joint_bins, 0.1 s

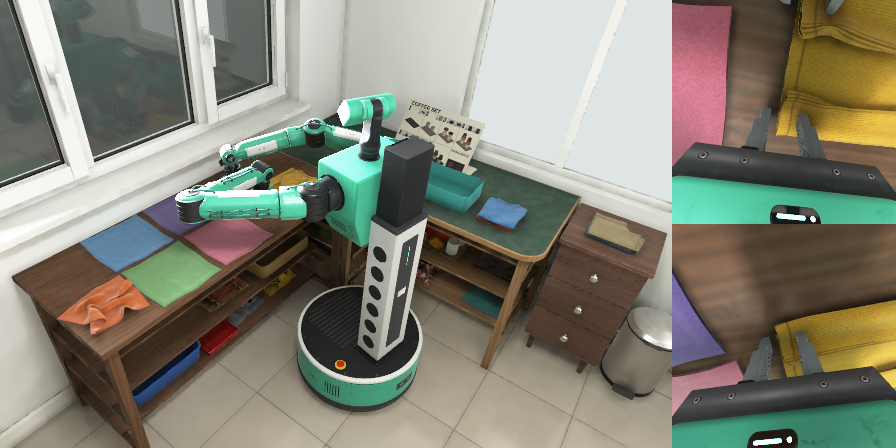R joints 93 -21 -108 46 -69 85 -123, 583 223 781, -13 -7 -99, 13 -99 5, 32. L joints 88 55 -97 132 73 -80 87, 455 207 780, 17 -3 -99, 14 -99 6, 33. Torso joints 481. Base. Camera -942 1167 1963, 56 -57 -60, -69 -73 5

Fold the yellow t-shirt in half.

128 127 128 127 128 128 128 75 128 128 128 128 127 128 128 76 128 128 128 128
